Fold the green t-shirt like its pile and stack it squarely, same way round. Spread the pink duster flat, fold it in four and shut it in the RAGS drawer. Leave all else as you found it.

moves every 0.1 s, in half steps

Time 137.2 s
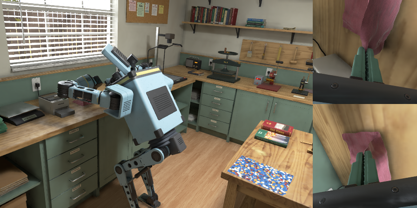C520 R399665760445575537562567458002e484612792 L367664713445575538562567458003e363621624

R527530484 L527530482e498510496
R525528484 L525528482e500508500
R525526484 L525526482e500512502
R525526482 L525526484e498516500
R525524482 L525524484e500516504
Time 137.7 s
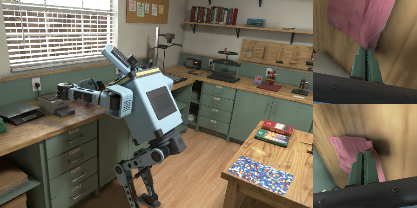C520 R406672755445575537562567458002e484615793 L374672708445575538562566458003e363624623

R525520484 L525522484e500510504
R527520484 L527520482500500502500
R527520484 L527518482
R525516484 L525516484
R525514482 L523516484
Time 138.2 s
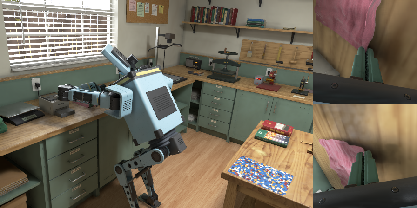C520 R413678751445575537561567458002e484618793 L381678704444574538561567459003e363627624

R525512482 L523512484
R523510484 L523508484
R521506486 L523506484
R521506486 L521506484
R519504486 L519504486
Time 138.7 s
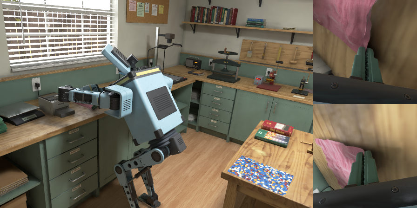C520 R420680747445575537561567458002e482620793 L387680700445574538561567458003e363630626

R511502491 L511502491
R504500498
Re498492496
L500500502
hold
